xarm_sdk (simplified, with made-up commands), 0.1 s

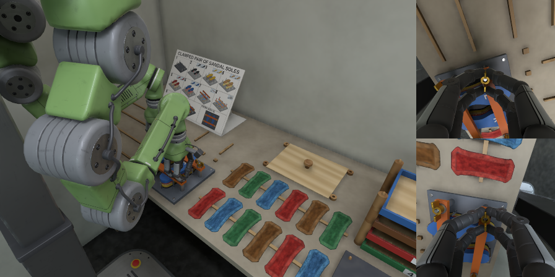R 282 -105 87, 0 0 -100, -98 -20 -1, 0, tips 18 -7 146, 18 7 145, -18 6 146, -18 -8 146. L 371 102 86, 0 1 -100, 95 -32 0, 0, tips 19 6 146, 18 -8 146, -18 -7 146, -18 6 146. Base. Camera -137 -621 709, 59 55 -59, 67 -74 -1
right.set_servo_cartesian([282.0, -104.9, 86.6, -179.7, 0.2, -78.3])
right.set_gripper_position(0)
right.move_thumb(18.4, -6.8, 145.7)
right.move_index(18.4, 7.2, 145.5)
right.move_middle(-18.4, 5.9, 146.4)
right.move_ring(-18.4, -8.0, 145.9)
left.set_servo_cartesian([370.8, 101.6, 85.9, -179.9, -0.3, 71.3])
left.set_gripper_position(0)
left.move_thumb(19.0, 6.2, 145.7)
left.move_index(18.4, -7.8, 146.0)
left.move_middle(-18.4, -7.1, 145.7)
left.move_ring(-18.4, 5.8, 145.5)
base.move(0.0, 0.0, 0.0)

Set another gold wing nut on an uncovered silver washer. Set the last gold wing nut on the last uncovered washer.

right.set_servo_cartesian([283.0, -104.2, 85.5, -179.7, 0.2, -105.3])
right.move_thumb(18.8, 8.3, 137.3)
right.move_index(18.4, -14.1, 133.7)
right.move_middle(-18.4, -16.6, 134.1)
right.move_ring(-18.4, 15.7, 133.5)
left.set_servo_cartesian([371.8, 102.4, 84.8, -179.9, -0.3, 42.8])
left.move_thumb(18.8, -8.6, 138.0)
left.move_index(18.4, 16.0, 133.0)
left.move_middle(-18.4, 14.7, 133.8)
left.move_ring(-18.4, -15.8, 133.6)
base.move(0.3, 0.0, 0.0)
